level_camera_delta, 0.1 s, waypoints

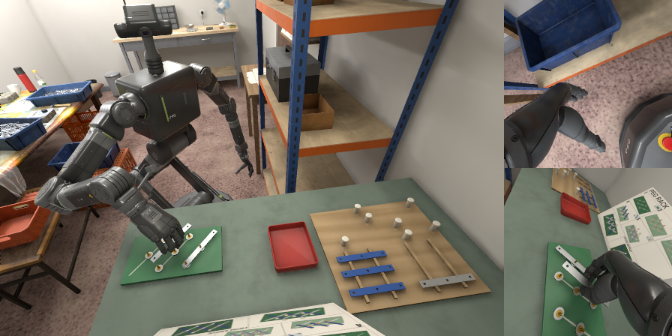R -261 559 364, 0 100 0, 91 0 -42, 12, tips 15 33 124, 21 61 126, 4 59 125, -12 56 122, -28 56 110. L -133 1125 1263, -47 84 -27, -81 -53 -24, 96, tips 15 12 123, 21 -106 124, 4 -106 125, -13 -107 122, -28 -104 102. Base. Camera 1472, -4 65 76, 100 6 0

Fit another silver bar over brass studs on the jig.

R494525498500496500488t499507498i500496499m499499500r500499500l500501500 L500500500 B500500500
